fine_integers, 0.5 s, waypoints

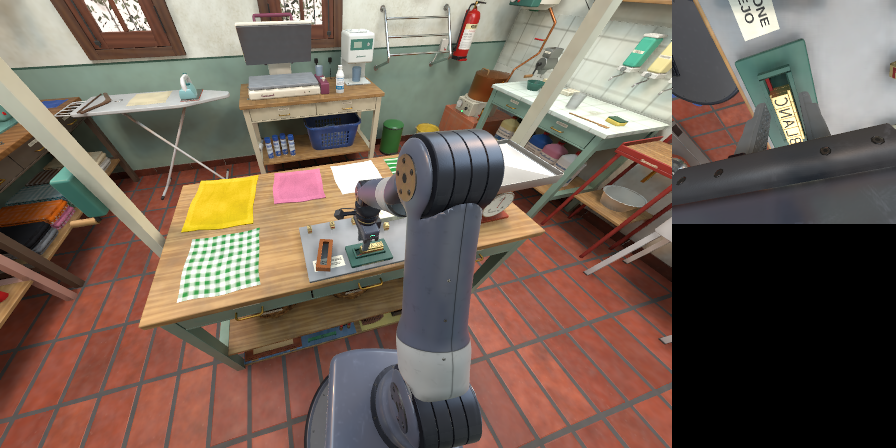R 494 87 84, 1 -1 -100, 96 29 0, 35. Base. Camera 20 158 699, 67 3 -74, 5 -100 0
49373,8742,8366,18631,25196,-20,3513,0,0,0

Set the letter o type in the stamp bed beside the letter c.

62146,-1195,7933,19934,24182,-53,3513,0,-1,0
